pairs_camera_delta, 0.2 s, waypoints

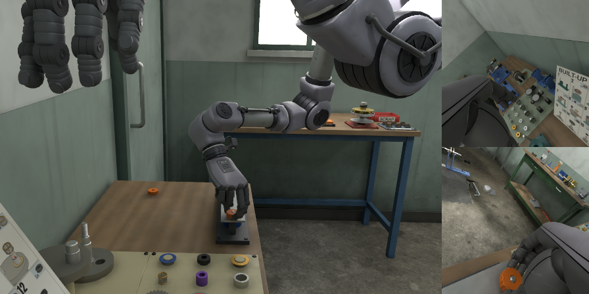R 33 161 933, 0 97 25, 56 20 -80, 26, tips 12 23 124, 22 64 125, 5 63 126, -11 40 59, -27 38 54. L -97 -64 289, -2 96 27, 22 -26 94, 96, tips 15 12 123, 26 -105 124, 5 -106 125, -16 -106 122, -40 -102 103. Base. Camera 484, 2 -96 -27

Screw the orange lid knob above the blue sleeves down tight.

R: position x=-1 y=+0 z=+0 rotation rx=-0.1 ry=+8.1 rz=+2.3 grip=-15 thumb thumb_x=+8 thumb_y=+40 thumb_z=-16 index index_x=-2 index_y=-20 index_z=-8 middle middle_x=+0 middle_y=-22 middle_z=-11 ring ring_x=+0 ring_y=+1 ring_z=-2 little little_x=+0 little_y=+1 little_z=-1 | L: position x=+0 y=+0 z=+0 rotation rx=+0.0 ry=+0.1 rz=+0.1
